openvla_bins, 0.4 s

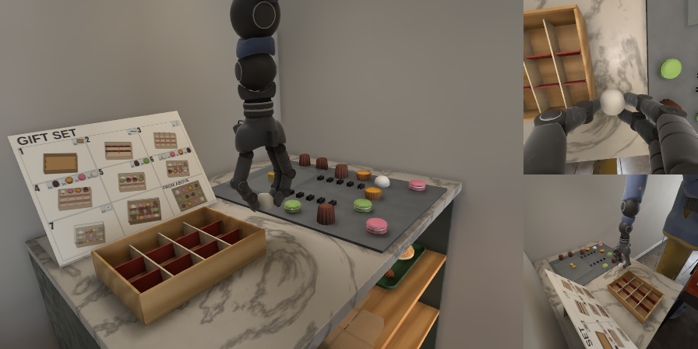R 6 52 700, 7 95 31, 81 -23 54, 30, tips 0 -26 176, 15 29 178, -15 23 177. Base. Camera 1225, -6 -95 -30

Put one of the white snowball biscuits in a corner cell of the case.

43 142 100 127 112 123 24 128 127 129 128 128 128 128 128 128 128 128 128
